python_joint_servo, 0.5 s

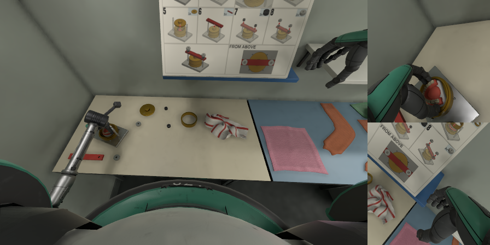R joints 12 61 19 119 69 -93 9, 418 -379 1193, 0 1 -100, 98 18 0, 65, tips 15 7 124, 21 86 126, 4 86 125, -13 87 122, -28 89 109. L joints -4 24 1 97 -9 -74 65, 420 424 831, 1 1 -100, -52 -86 -1, 56, tips 16 -12 124, 23 -82 125, 6 -83 125, -10 -42 56, -22 -42 51. Torso joints 385. Base. Head 2 55. Camera 78 2 1431, 55 2 -83, 4 -100 0
right.servo_j([0.211, 1.065, 0.336, 2.075, 1.207, -1.619, 0.159])
right.gripper.move(0.065)
right.move_thumb(0.015, 0.007, 0.124)
right.move_index(0.021, 0.086, 0.126)
right.move_middle(0.004, 0.086, 0.125)
right.move_ring(-0.013, 0.087, 0.122)
right.move_little(-0.028, 0.089, 0.109)
left.servo_j([-0.063, 0.425, 0.009, 1.686, -0.163, -1.293, 1.142])
left.gripper.move(0.056)
left.move_thumb(0.016, -0.012, 0.124)
left.move_index(0.023, -0.082, 0.125)
left.move_middle(0.006, -0.083, 0.125)
left.move_ring(-0.010, -0.042, 0.056)
left.move_little(-0.022, -0.042, 0.051)
torso.move(0.385)
base.move(0.000, 0.000, 0.000)
head.move(0.038, 0.967)

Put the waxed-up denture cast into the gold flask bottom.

right.servo_j([0.214, 1.067, 0.332, 2.073, 1.208, -1.618, 0.159])
right.move_thumb(0.015, 0.006, 0.124)
right.move_little(-0.028, 0.089, 0.110)
left.servo_j([0.046, 0.460, -0.042, 1.662, -0.073, -1.285, 0.997])
left.gripper.move(0.067)
left.move_thumb(0.015, -0.007, 0.124)
left.move_index(0.024, -0.086, 0.125)
left.move_middle(0.006, -0.085, 0.125)
left.move_ring(-0.010, -0.042, 0.059)
left.move_little(-0.022, -0.040, 0.054)
